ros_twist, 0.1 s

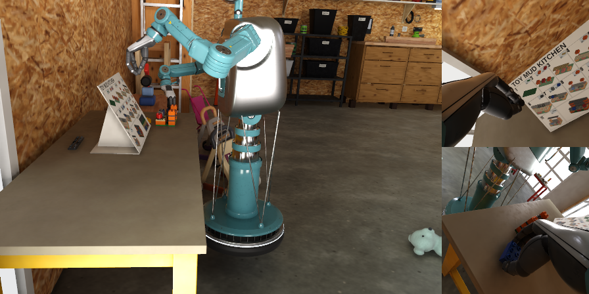R 392 -304 752, 2 0 -100, -28 96 0, 42, tips 15 20 124, 21 76 125, 4 77 125. L 498 330 1038, 0 0 -100, -100 -9 0, 0, tips 13 -45 122, 23 -50 126, 4 -53 125. Base. Camera 334 1809 1223, -11 -95 -31, -99 10 5

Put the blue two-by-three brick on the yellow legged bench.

right_twist: {linear: {x: -0.005, y: 0.001, z: -0.020}, angular: {x: 0.00, y: 0.00, z: -0.04}}
right_gripper: {position: 0.027}
right_thumb: {thumb_x: 0.012, thumb_y: 0.050, thumb_z: -0.020}
right_index: {index_x: 0.002, index_y: -0.036, index_z: -0.010}
right_middle: {middle_x: 0.004, middle_y: -0.020, middle_z: -0.007}
left_twist: {linear: {x: 0.000, y: 0.000, z: 0.000}, angular: {x: 0.00, y: 0.00, z: 0.00}}
left_gripper: {position: 0.000}
left_thumb: {thumb_x: 0.000, thumb_y: 0.000, thumb_z: 0.000}
left_index: {index_x: 0.000, index_y: 0.000, index_z: 0.000}
left_middle: {middle_x: 0.000, middle_y: 0.000, middle_z: 0.000}
cmd_vel: {linear: {x: 0.000, y: 0.000}, angular: {z: 0.00}}
